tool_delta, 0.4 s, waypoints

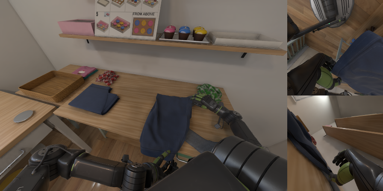R 361 502 477, -43 54 72, -56 -79 26, 32, tips 15 23 124, 21 70 125, 4 70 126, -13 70 122, -27 72 109. L 119 520 131, 71 21 67, -19 -86 47, 33, tips 15 -23 124, 21 -71 126, 4 -71 125, -12 -72 122, -27 -73 109. Base. Head -26 43. Camera 1401, 0 68 73, 100 0 0

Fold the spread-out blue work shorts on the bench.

R491492475500500500501t500500500i500500500m500500500r500500500l500500500 L498499493500500500499t500501500i500499499m500500500r500500500l500500500 B500500500 E501500
